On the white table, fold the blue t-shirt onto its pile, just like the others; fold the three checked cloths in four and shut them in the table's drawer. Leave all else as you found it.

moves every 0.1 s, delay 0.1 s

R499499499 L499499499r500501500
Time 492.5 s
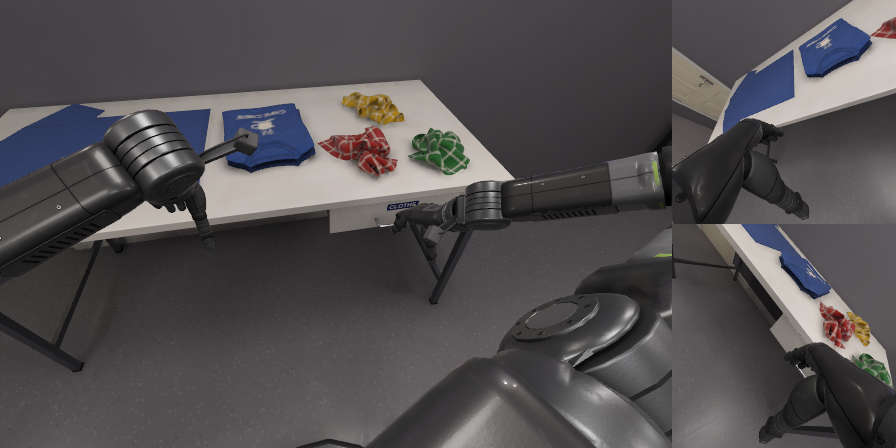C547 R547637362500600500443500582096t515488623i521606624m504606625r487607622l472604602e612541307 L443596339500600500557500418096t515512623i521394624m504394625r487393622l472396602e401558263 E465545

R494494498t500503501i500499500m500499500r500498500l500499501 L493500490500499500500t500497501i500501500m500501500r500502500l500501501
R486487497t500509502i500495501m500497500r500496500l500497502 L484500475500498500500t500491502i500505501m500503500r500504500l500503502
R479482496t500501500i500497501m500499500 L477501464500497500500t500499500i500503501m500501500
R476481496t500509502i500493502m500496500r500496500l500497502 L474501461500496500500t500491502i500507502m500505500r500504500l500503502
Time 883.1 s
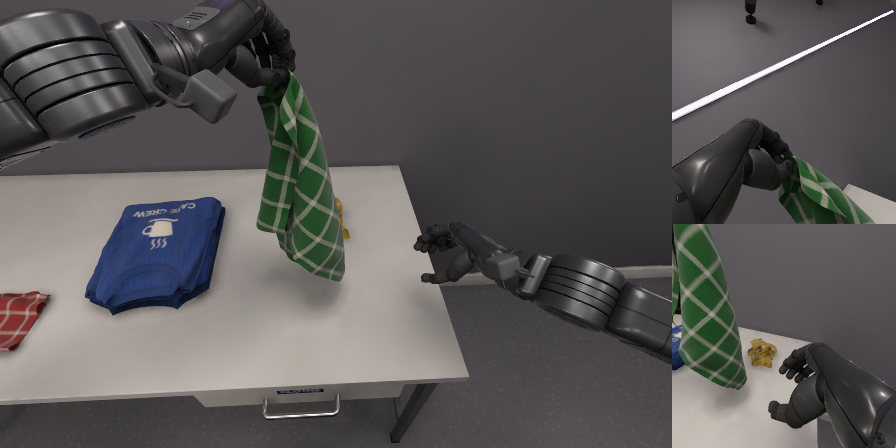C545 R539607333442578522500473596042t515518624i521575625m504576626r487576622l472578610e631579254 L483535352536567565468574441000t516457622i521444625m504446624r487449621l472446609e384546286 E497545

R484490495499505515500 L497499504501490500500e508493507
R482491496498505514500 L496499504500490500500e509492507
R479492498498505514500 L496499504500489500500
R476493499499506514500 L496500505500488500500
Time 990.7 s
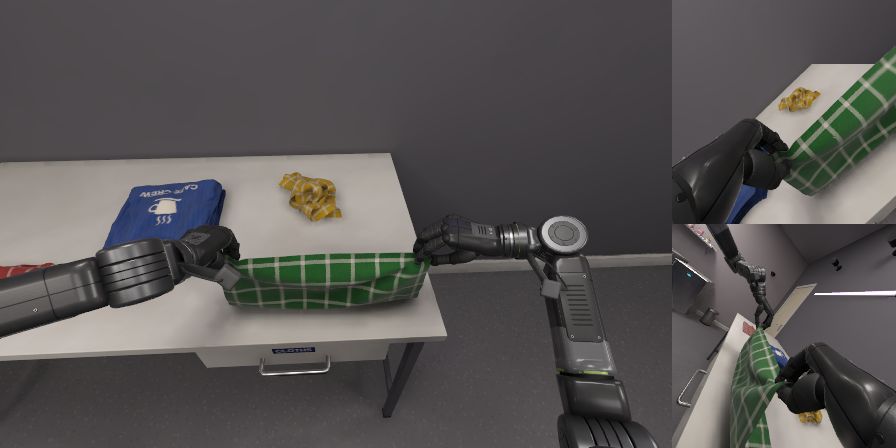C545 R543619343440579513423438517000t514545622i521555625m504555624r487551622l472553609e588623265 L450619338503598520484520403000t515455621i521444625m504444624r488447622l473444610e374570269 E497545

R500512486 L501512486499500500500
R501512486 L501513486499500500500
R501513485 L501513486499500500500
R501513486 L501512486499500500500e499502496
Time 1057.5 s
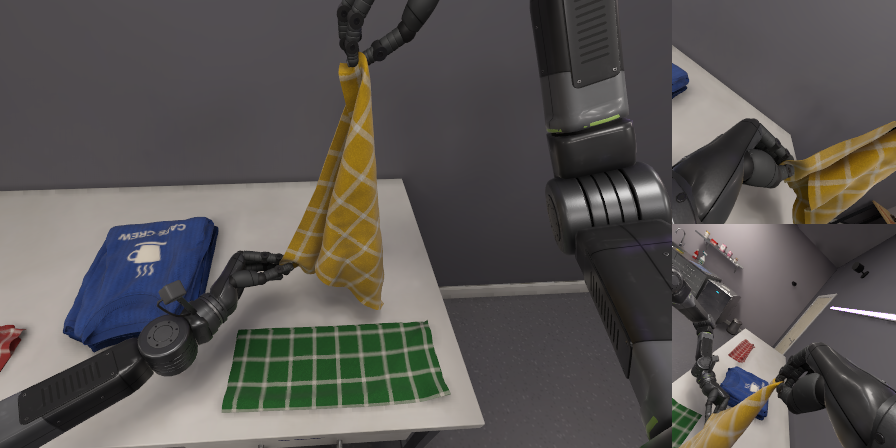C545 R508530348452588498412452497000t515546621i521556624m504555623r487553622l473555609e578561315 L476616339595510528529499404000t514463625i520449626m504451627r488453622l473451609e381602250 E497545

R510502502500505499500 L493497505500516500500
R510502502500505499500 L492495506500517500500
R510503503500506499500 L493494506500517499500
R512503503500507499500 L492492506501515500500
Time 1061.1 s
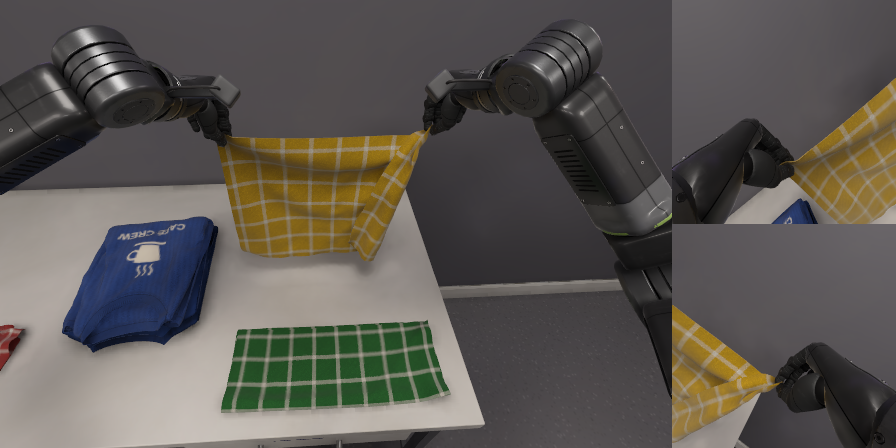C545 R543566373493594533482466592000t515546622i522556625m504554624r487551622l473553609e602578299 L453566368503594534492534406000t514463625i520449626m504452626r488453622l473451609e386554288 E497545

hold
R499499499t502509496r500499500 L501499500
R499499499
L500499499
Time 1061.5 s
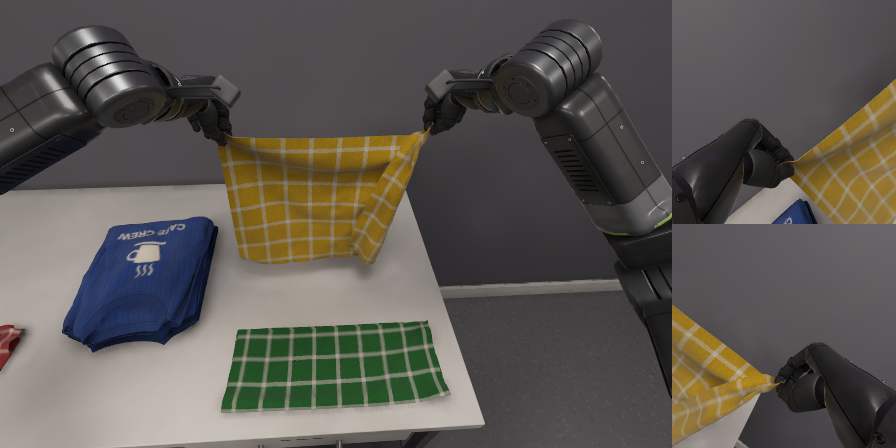C545 R543566373493594533482466592000t515545622i522555625m504553624r487551622l473553609e601578299 L453566369503594534492534406000t514463625i520449626m504452626r488453622l473451609e386554288 E497545

hold
hold
hold
hold
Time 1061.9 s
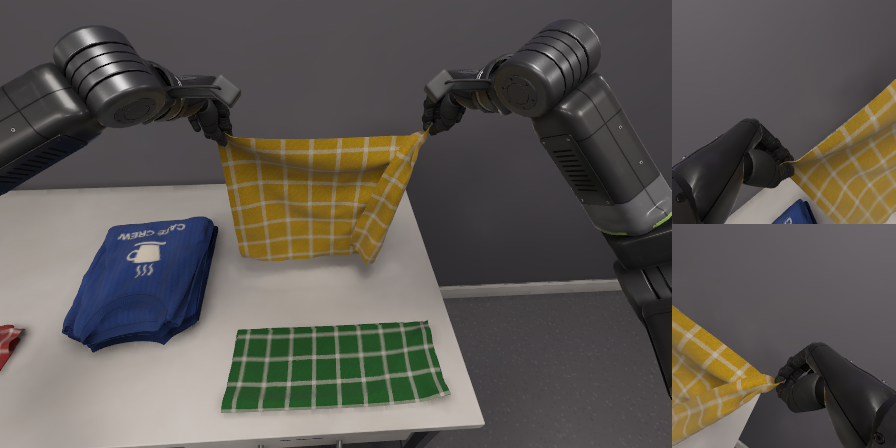C545 R543566373493594533482466592000t515545622i522555625m504553624r487550622l473553609e601578300 L453566369503594534492534406000t514463625i520449626m504452626r488453622l473451609e386554288 E497545

hold
hold
hold
hold
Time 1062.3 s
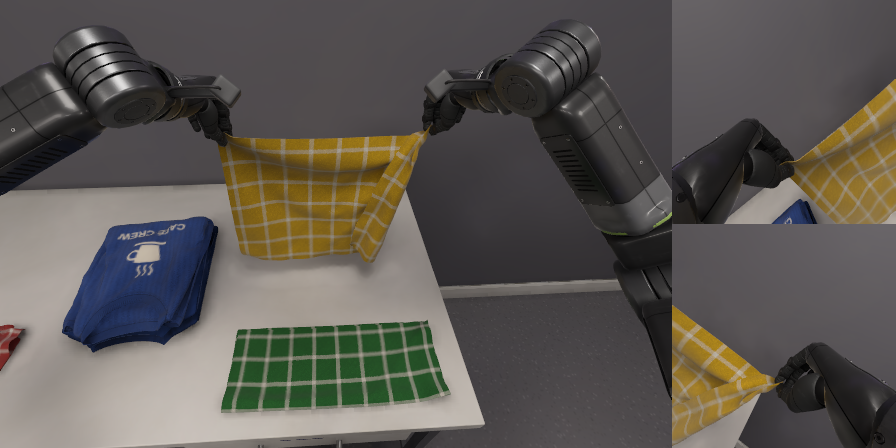C545 R543566373493594533482466592000t515545622i522555625m504553624r487550622l473553609e601578300 L453566369503594534492534406000t514463625i520449626m504452626r488453622l473451609e386554288 E497545

hold
hold
hold
hold
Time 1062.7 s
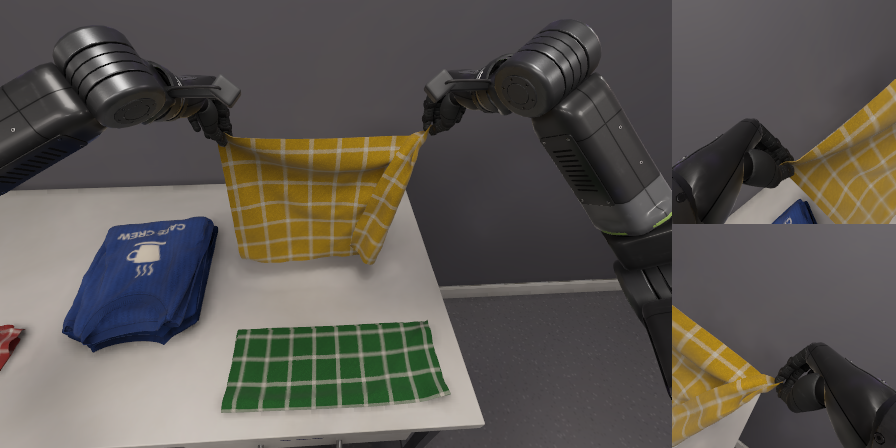C545 R543566373493594533482466592000t515545622i522555625m504553624r487550622l473553609e601578300 L453566369503594534492534406000t514463625i520449626m504452626r488453622l473451609e386554288 E497545

hold
hold
hold
hold
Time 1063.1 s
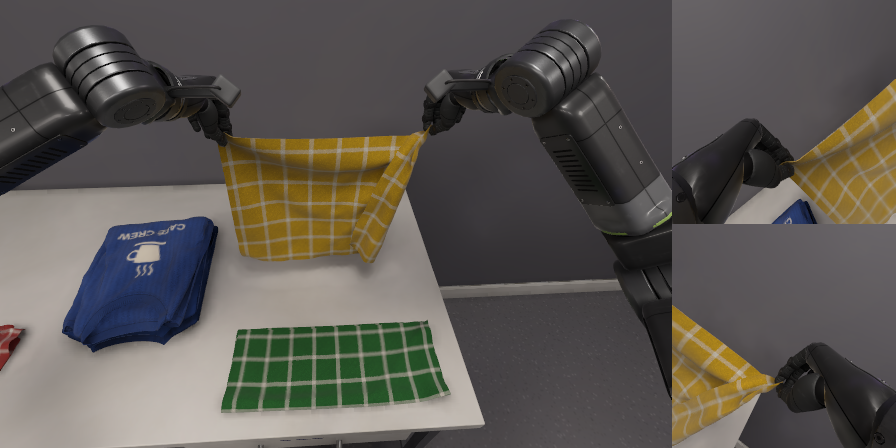C545 R543566373493594533482466592000t515545622i522555625m504553624r487550622l473553609e601578300 L453566369503594534492534406000t514463625i520449626m504452626r488453622l473451609e386554288 E497545

hold
R499507496498500505500 L503492496501501500500
R498515493497500511500 L506485493502501500500
R499521491496499514500 L507480490503502499500
R499520491496499514500e510517483 L508480490503502499500
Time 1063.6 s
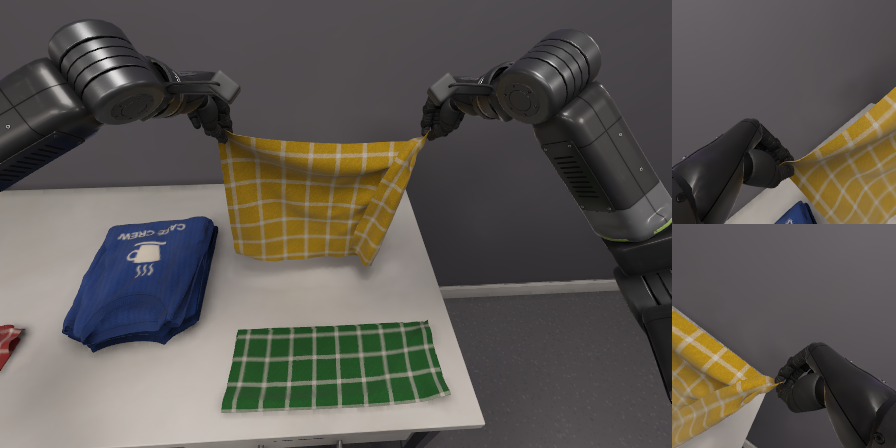C545 R542569372487594531484467593000t515545622i522555625m504553624r487550622l473553609e603581298 L454563368503594535491535407000t514463625i520449626m504452626r488453622l473451609e386553288 E497545

R498521491495499514500 L507480491503502500500
R497520491496499514500 L507480491503502500500
R497521492496499514500 L507481491502502500500
R497520492496499514500 L507480491502502500500
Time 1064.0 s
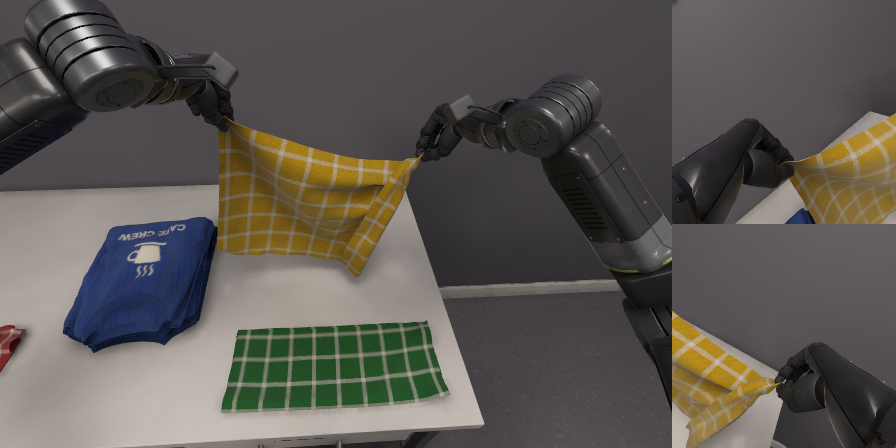C545 R540578369468591525489470595000t515545622i522555625m504553624r487550622l473553609e606588291 L457556365505592539489539409000t514463625i520449626m504452626r488453622l473451609e386550288 E497545

R496520491495499514500 L508481491503503500500
R495520491495499514500 L510482491503503499500
R493519491496499514500 L512483491503502499500
R491519491496499514500 L513483491502502499500
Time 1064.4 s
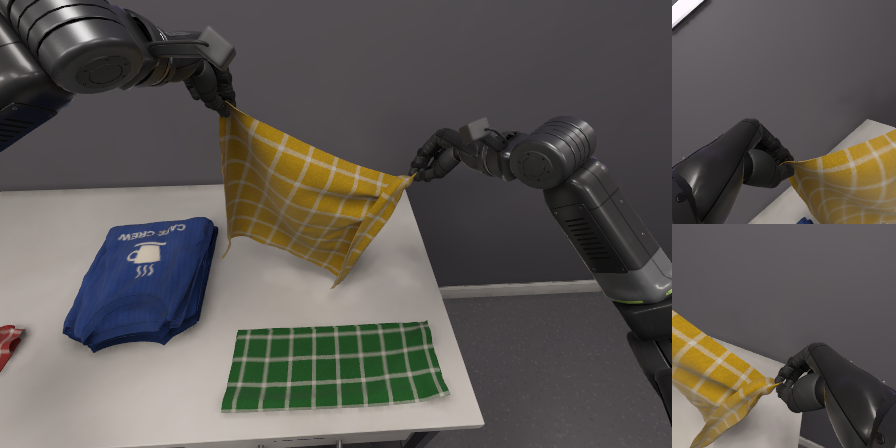C545 R538586366450585519493474596000t515545622i522555625m504553624r487550622l473553609e607596283 L460549362507590542485543411000t514463625i520449626m504452626r488453622l473451609e387548289 E497545

R489519491496499514500 L514484491502502500500
R489518491496499514500 L514484491503502500500e508489505
R489519491496499514500 L515483491503502499500e507488504
R489518491496499514500 L515484491503502499500
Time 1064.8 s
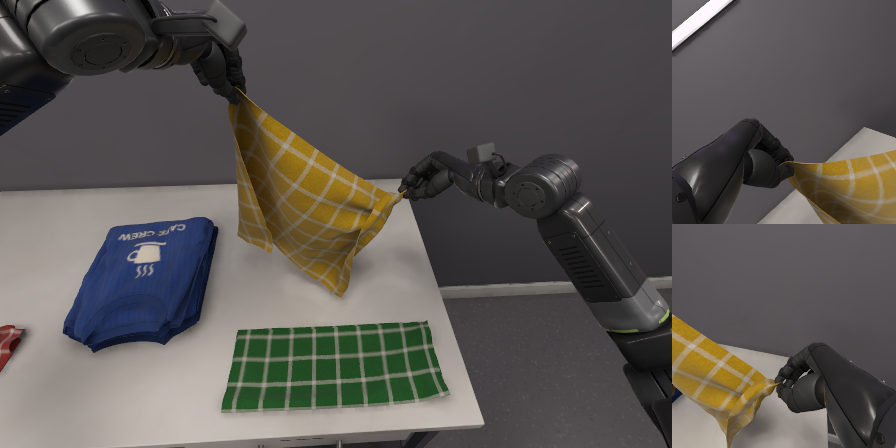C545 R534594362434574514496479598000t515545622i522555625m504553624r487550622l473553609e607604277 L466542359508589545483546413000t514463625i520449626m504452626r488453622l473451609e390544291 E497545

R488518491495498514500 L515484491503502499500
R488517491496499513500 L514485492503502500500
R487517491496499514500 L516486492502503500500
R487514491496499514500 L517489492502503499500
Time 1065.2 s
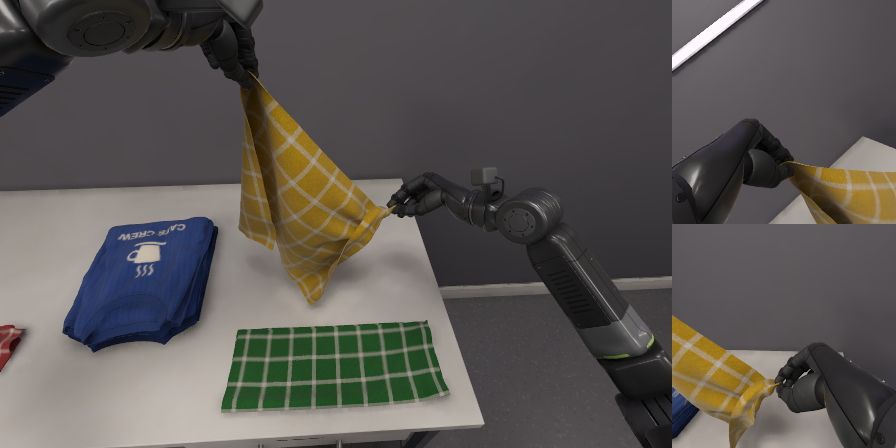C545 R528601359421561508498484599000t515545622i522555625m504553624r487550622l473553609e604610270 L472536356510587548481549415000t514463625i520449626m504452626r488453622l473451609e393540293 E497545

R486512491495499514500 L518490491503502499500
R485511491496499513500 L517491491503502499500
R484511490496499514500 L518492491503502499500
R484511490496499514500 L518492492503502499500
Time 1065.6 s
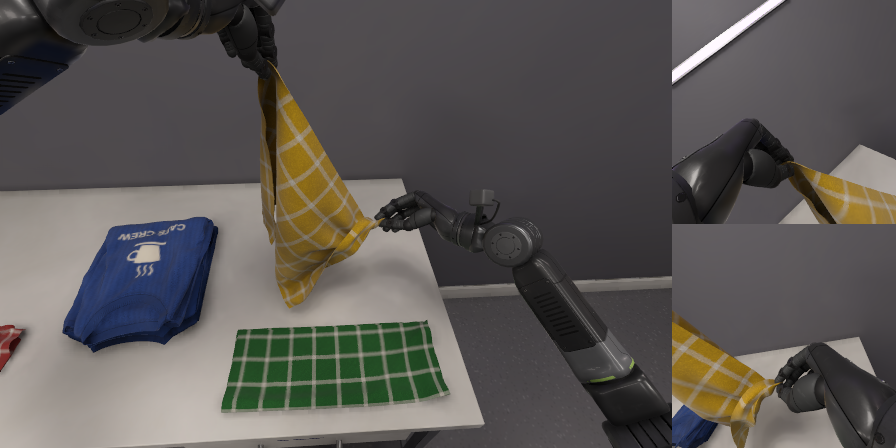C545 R522606356410544504499490600000t514545622i522555625m504553624r487550622l473553609e600617265 L479532353513585551479552417000t514463625i520449626m504452626r488453622l473451609e397538296 E497545

R484511491495499514500 L518492492503502500500
R484511491496499514500 L518492491502502499500
R484511490496499514500 L518492491502502499500
R485510490496499513500 L517493492503502499500
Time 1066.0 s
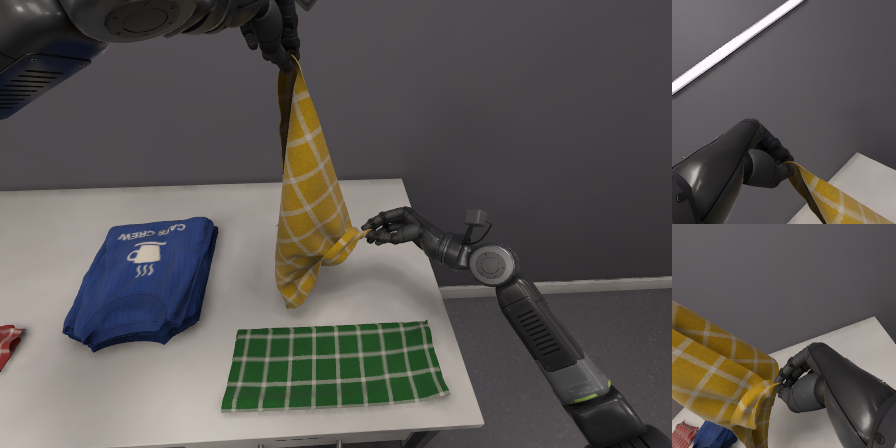C545 R516610352403526500499496600000t514545622i522555625m504553624r487550622l473553609e594622259 L487529350515583553477555420000t514463625i520449626m504452626r488453622l473451609e402536298 E497545

R490506494497499508500 L511495494
hold
R499499499
hold
